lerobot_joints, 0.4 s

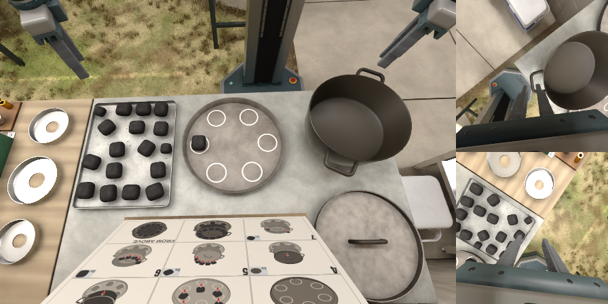R joints 17 112 -26 115 101 -72 82, 397 -607 978, 6 -7 -100, -91 -41 -2, 55. L joints 101 56 -93 139 -80 81 -35, 407 206 967, 0 -14 -99, 88 -47 7, 22. Torso joints 656. Camera 824 -205 1426, -34 -2 -94, 2 100 -3
{"right_j1.pos": 17.1, "right_j2.pos": 111.7, "right_j3.pos": -26.2, "right_j4.pos": 115.3, "right_j5.pos": 100.9, "right_j6.pos": -72.3, "right_j7.pos": 82.1, "right_grip.pos": 43, "left_j1.pos": 101.2, "left_j2.pos": 55.5, "left_j3.pos": -92.8, "left_j4.pos": 139.3, "left_j5.pos": -80.3, "left_j6.pos": 81.3, "left_j7.pos": -34.7, "left_grip.pos": 17, "t1.pos": 656.0}

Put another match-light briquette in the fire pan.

{"right_j1.pos": 30.5, "right_j2.pos": 106.5, "right_j3.pos": -38.5, "right_j4.pos": 116.2, "right_j5.pos": 99.3, "right_j6.pos": -75.1, "right_j7.pos": 91.1, "right_grip.pos": 43, "left_j1.pos": 101.2, "left_j2.pos": 55.5, "left_j3.pos": -92.8, "left_j4.pos": 139.3, "left_j5.pos": -80.3, "left_j6.pos": 81.3, "left_j7.pos": -34.6, "left_grip.pos": 17, "t1.pos": 655.7}
